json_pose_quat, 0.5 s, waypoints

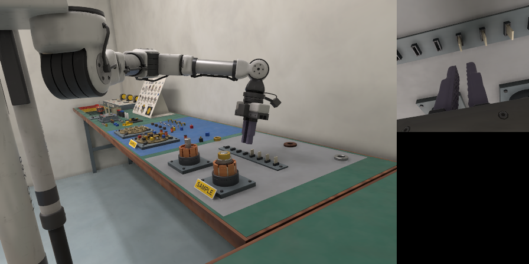R 707 107 68, -25 -2 -97, 9 -100 0, 12. Base. Camera 224 -599 305, 40 89 -23, 90 -42 -8
{"arm": {"position": [0.707, 0.107, 0.068], "rotation": [0.004, 0.991, 0.043, -0.124], "gripper": 0.012}, "base": [0.000, 0.000, 0.000]}

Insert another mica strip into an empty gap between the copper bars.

{"arm": {"position": [0.713, 0.105, 0.055], "rotation": [0.005, 0.992, 0.043, -0.121]}}
